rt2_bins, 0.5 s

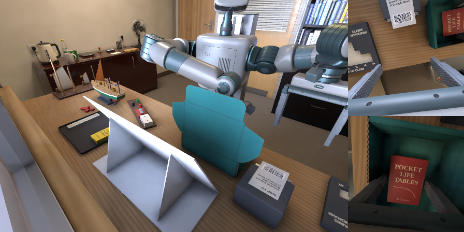R 516 198 24, 0 -1 -100, 99 -14 0, 101. L 468 431 165, 0 0 -100, -20 -98 0, 128. Base. Camera 1050 365 492, -70 -49 -52, -57 82 -1

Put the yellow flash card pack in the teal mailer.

0 117 116 188 128 128 128 55 128 128 128 128 128 128 0 128 128 128
